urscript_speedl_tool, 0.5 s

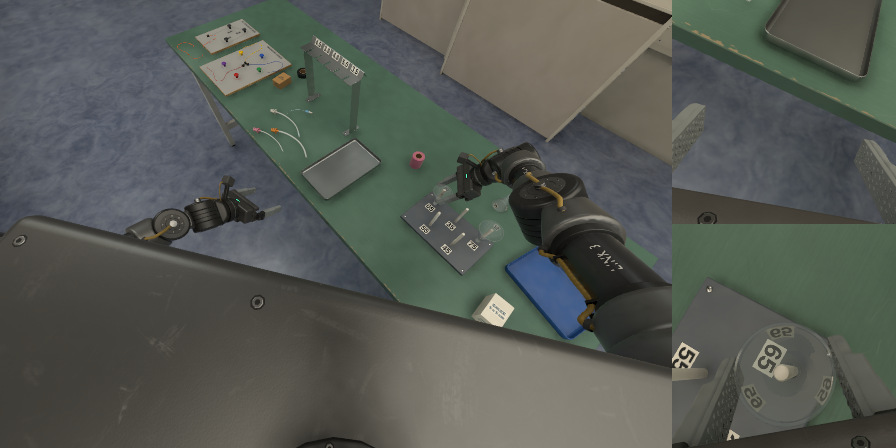R 361 716 468, -53 84 10, 19 0 98, 63. L -235 697 428, 53 59 61, 78 -7 -62, 110. Base. Camera 799, 0 90 44, 100 0 0

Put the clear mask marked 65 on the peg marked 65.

speedl(in_tool([-0.001, 0.000, 0.001, 0.00, 0.00, 0.00]), a=5) # right
rq_move(49) # right
speedl(in_tool([0.000, 0.000, 0.000, 0.00, 0.00, 0.00]), a=5) # left
rq_move(0) # left
set_base([0.000, 0.000, 0.000])
